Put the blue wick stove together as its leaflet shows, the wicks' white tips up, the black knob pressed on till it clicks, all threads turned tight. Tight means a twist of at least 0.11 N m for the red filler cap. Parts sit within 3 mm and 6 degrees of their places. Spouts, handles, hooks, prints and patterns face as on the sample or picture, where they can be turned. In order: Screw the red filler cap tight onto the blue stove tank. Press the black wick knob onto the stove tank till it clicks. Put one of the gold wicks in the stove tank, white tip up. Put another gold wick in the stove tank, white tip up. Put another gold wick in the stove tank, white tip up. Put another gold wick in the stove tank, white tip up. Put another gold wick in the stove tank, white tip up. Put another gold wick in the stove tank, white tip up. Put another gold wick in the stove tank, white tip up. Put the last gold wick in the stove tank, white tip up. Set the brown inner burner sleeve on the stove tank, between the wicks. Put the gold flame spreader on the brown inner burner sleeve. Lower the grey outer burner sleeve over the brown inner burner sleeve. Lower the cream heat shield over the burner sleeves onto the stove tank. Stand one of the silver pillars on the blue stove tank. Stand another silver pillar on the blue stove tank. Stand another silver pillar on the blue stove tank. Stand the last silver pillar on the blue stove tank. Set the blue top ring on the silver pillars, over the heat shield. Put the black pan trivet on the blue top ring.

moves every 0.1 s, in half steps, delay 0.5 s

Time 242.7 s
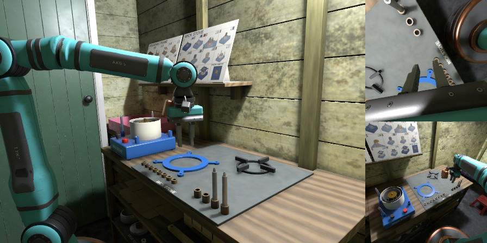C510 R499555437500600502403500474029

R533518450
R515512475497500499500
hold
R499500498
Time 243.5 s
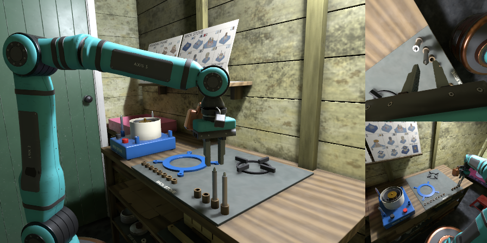C510 R517560409500600501403500474029

R497498502
R495498503
hold
R497496502
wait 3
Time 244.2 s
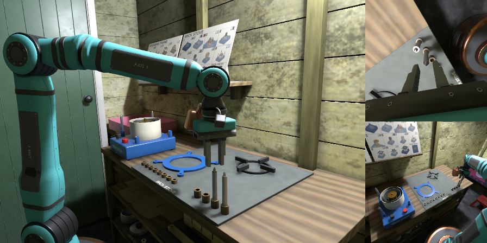C510 R517561409500600500403500474029

R498504501
R498510501
R498524501
R497536499
R497544499
R497544499
R498536501
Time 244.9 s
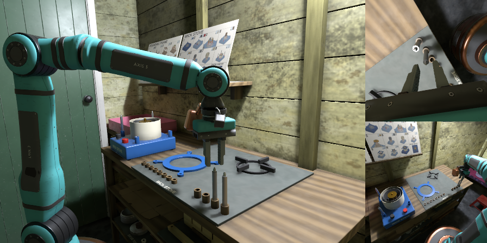C510 R517561409500600500403500474029

R498524501
R498512501
hold
hold
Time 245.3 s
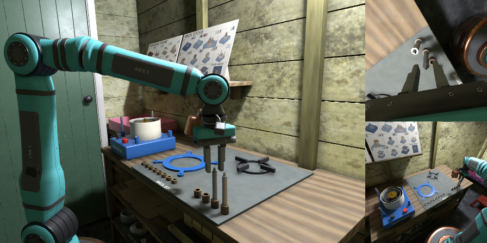C510 R517567409500600500403500474029

R497498499499500498480
hold
hold
hold
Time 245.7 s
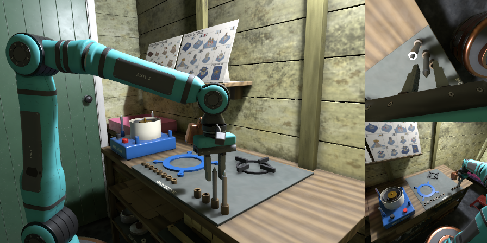C510 R517572409500600500403500474029

hold
hold
hold
hold
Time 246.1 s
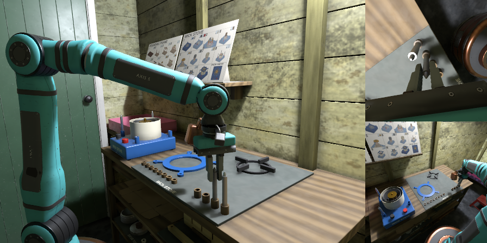C510 R517572409500600500403500474013

R498494501
R498484501
R497470502
R496450505
R494432513
R488426542
R478432573
R471446601
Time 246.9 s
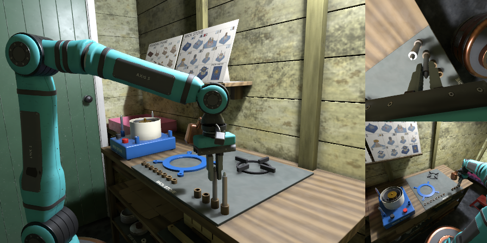C510 R517571409500600500403500474013

R466458615
R464470624
R463476629
R464482631
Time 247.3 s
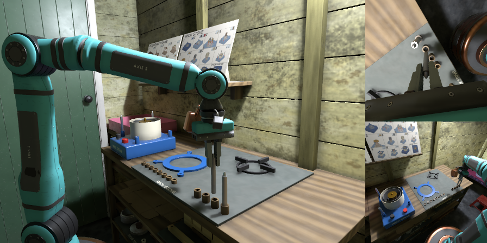C510 R516561413500600500403500474013

R464484631
R464486631
R462488632
R462490632
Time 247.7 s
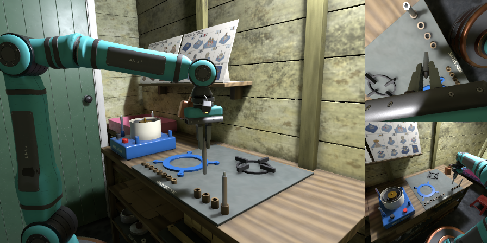C510 R511554435500600499403500474013

R462490632
R463490629
R464490631
R464490631
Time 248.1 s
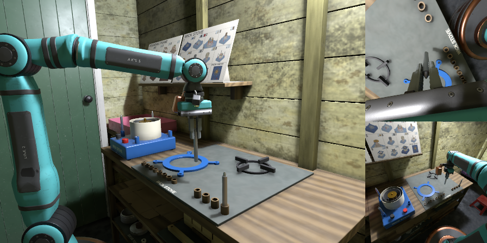C510 R505551458501600499403500474013

R464490631
R464490631
R464490631
R464490631
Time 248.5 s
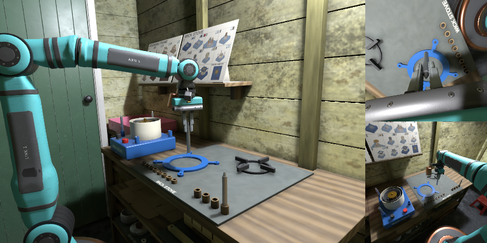C510 R500550477501600499403500474013

R464488631
R464488631
R466486632
R464486631
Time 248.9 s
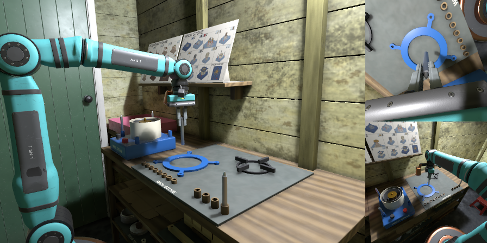C510 R494549500501600499403500474013

R465484630
R464484631
R465486630
R468488622
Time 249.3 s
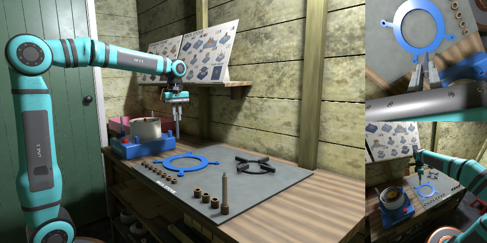C510 R488546525501600499403500474013

R469492609
R477498583
R484502556
R493504527
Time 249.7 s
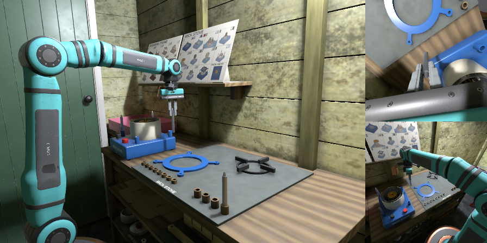C510 R483544544501600499403500474013

R496500509
hold
hold
hold
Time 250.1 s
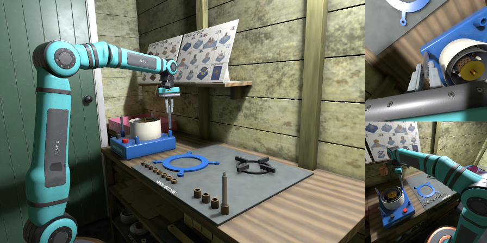C510 R478543562501600499403500474013

hold
hold
R502496496
R503496493
hold
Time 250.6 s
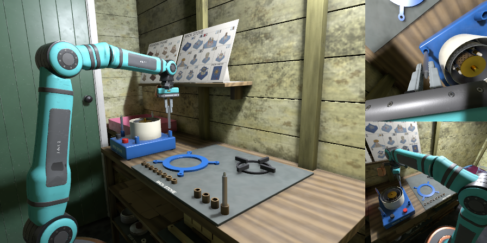C510 R477544565500600500403500474013

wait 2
R499504498
R499512498503500501500
R499528498
R498542497
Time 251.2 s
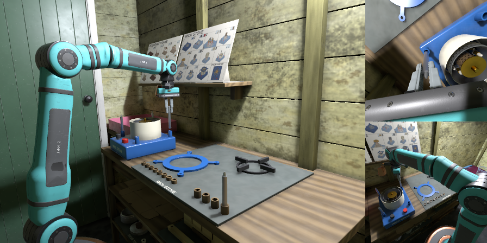C510 R478544564500600500403500474013

R498550497500500500500
R499550498
R499542498
R499528498
R499514498
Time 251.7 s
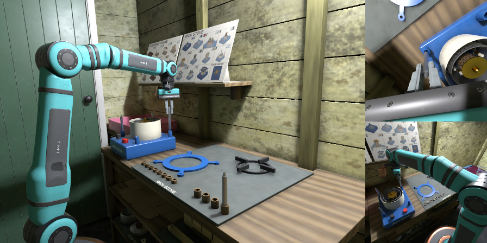C510 R478547564500600501403500474013

hold
hold
R501502497
R501500497500500500513
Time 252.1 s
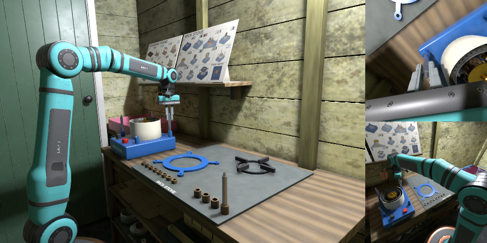C510 R478556564500600500403500474013

hold
hold
R498496497
R498492497
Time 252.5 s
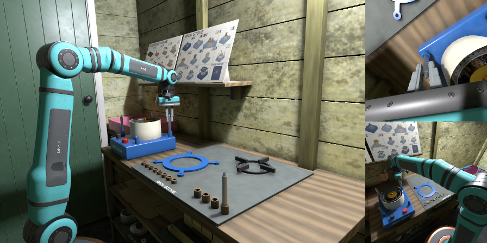C510 R478556564500600501403500474013

R498482497
R499468498
R499444498
R500428493
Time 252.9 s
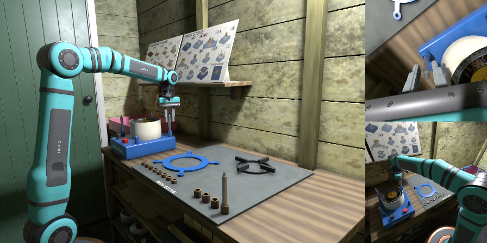C510 R478556564500600500403500474026

R506426475
R513440451500502500503
R523460417500508500500
R530478389500514500500
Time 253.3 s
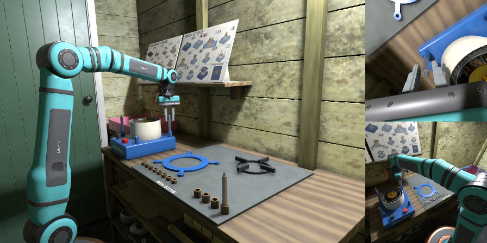C510 R478553564500600500403500474026

R534494373500520500500
R536502369500524500500
R536510369500526500500
R538514368499526498500
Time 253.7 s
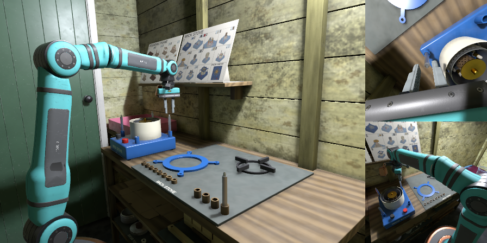C510 R479542559500600501403500475029

R537516366499526498500
R537516366497526499500
R535518367498528501500
R535518367498528501500
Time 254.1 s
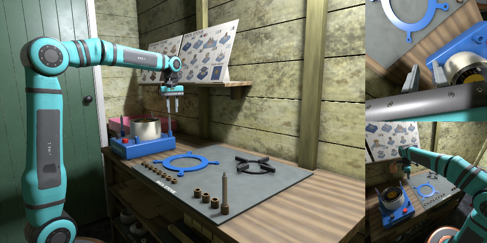C510 R485541538500600501401500486029

R535518367499526498500
R535518367499526498500
R536516369499526498500
R536516369497528499500
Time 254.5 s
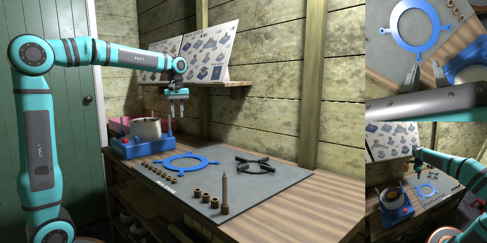C510 R490544519500600501400500500029

R538516368497528499500
R538518368497526499500
R537516366497526499500
R537516366497526499500
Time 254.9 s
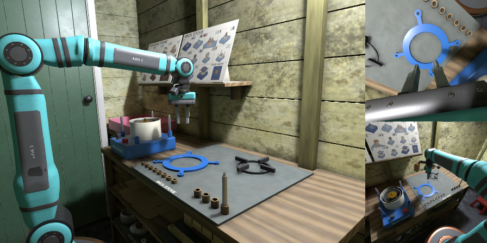C510 R497547496500600501401500515029

R535514367499528498500
R536514369499528498500
R538512368497526499500
R538510368497526499500
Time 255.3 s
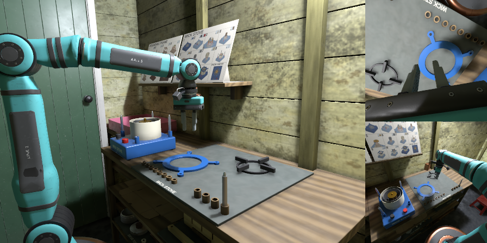C510 R504551471500600501406500533029

R538510368498526501500
R537508366498526501500
R537510366498526501500
R536510369497526499500
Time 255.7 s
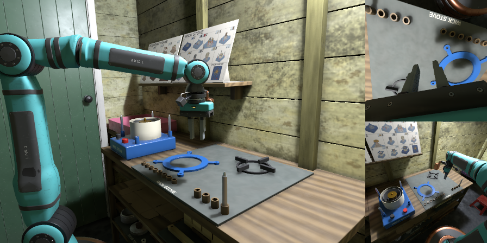C510 R510553449500600501412500548029

R534514377499522498500
R530516389497516499500
R523518417
R514518445497504499500
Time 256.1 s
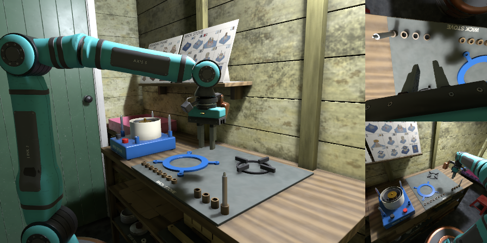C510 R515555429500600501419499559029

R507512473
hold
hold
hold
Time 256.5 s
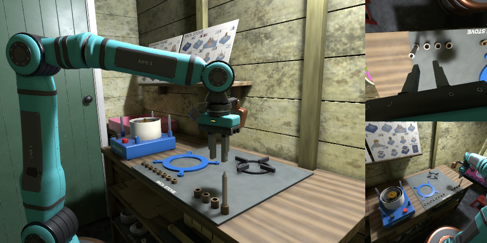C510 R521558408500600501428499570029

hold
hold
hold
R496498505
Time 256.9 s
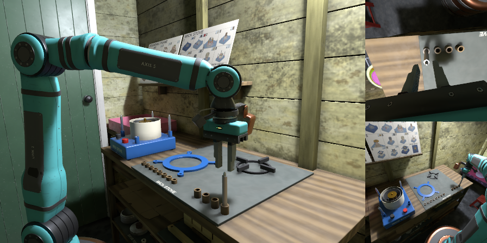C510 R523560401500600500429500571029

hold
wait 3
R497502499
R497510499
R497524499
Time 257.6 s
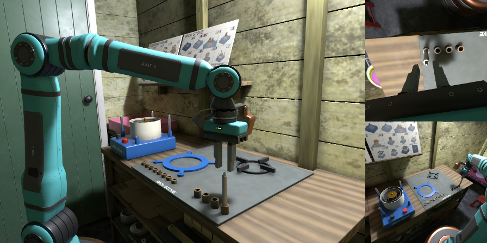C510 R523561401500600500429500571029

R498536501
R498544501
R497544502
R496534500
R497522499
R497512499
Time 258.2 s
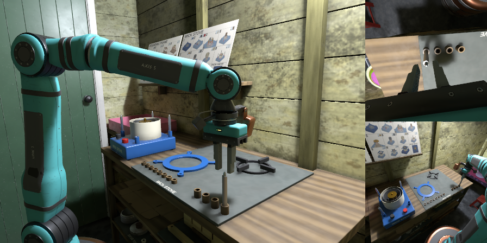C510 R523562401500600500429500571029

hold
hold
R498496501500500500480
hold
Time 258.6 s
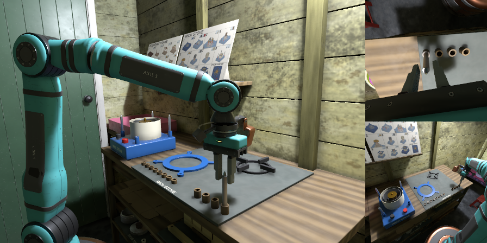C510 R523570401500600500429500571029

hold
R497498499
hold
hold
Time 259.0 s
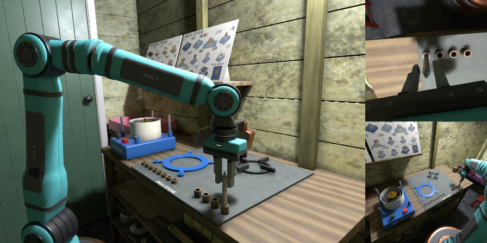C510 R523572401500600500429500571027

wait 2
R498496501
R498486501
R497470502
R494448506
R488432512
R475428536
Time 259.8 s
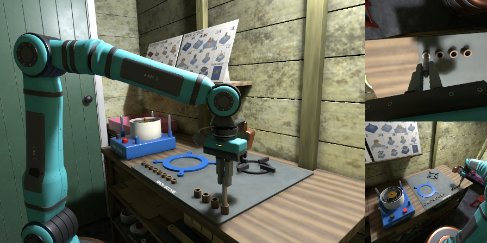C510 R523572401500600500429500571013

R456434563
R441448589
R430458602
R427468608
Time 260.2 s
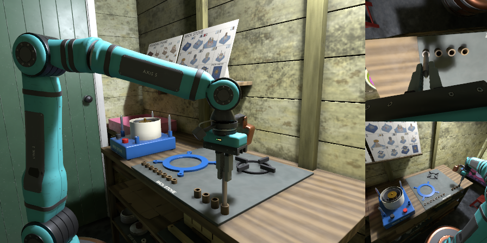C510 R523565402500600499429500571013

R426476611
R425482612
R426484614
R426486614
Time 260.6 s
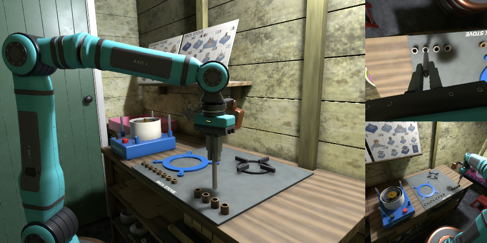C510 R516557412500600499429500571013

R424488615
R423488613
R423490613
R425490612
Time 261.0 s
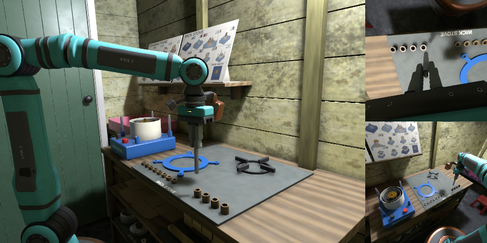C510 R502552434500600499429501571013

R426490614
R426490614
R424490615
R426488614
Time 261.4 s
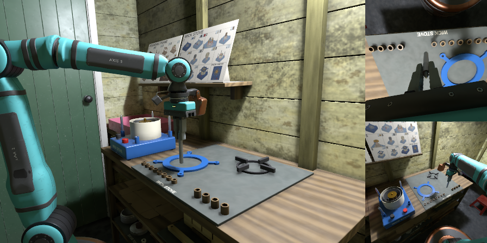C510 R490551453500600499429501571013

R426488614
R426488614
R426488614
R426486614
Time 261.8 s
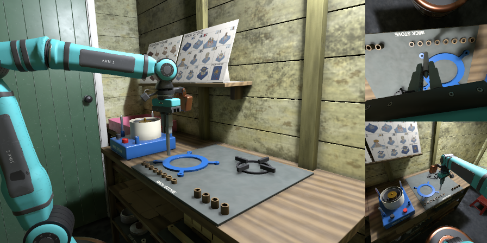C510 R479550470500600499429501571013

R426486614
R426484614
R426484614
R425484612
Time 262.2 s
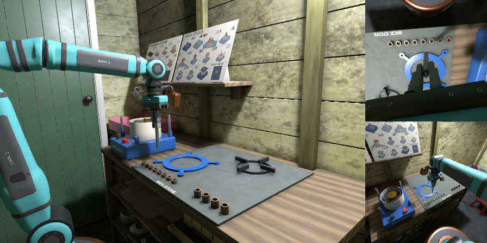C510 R467548490500600499429501571013

R425484612
R429486607
R437490598
R452496575
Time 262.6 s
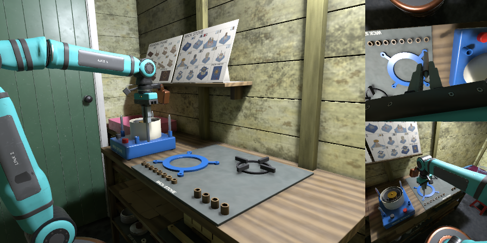C510 R455546509500600499429501571013

R467502550
R483504526
hold
R497500502
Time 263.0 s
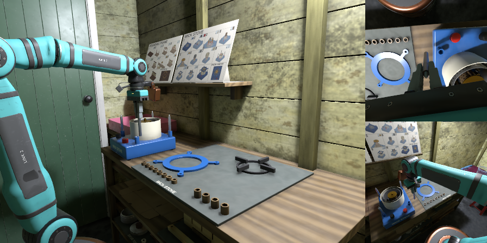C510 R443543528500600499429501571013

hold
R499498498
hold
hold
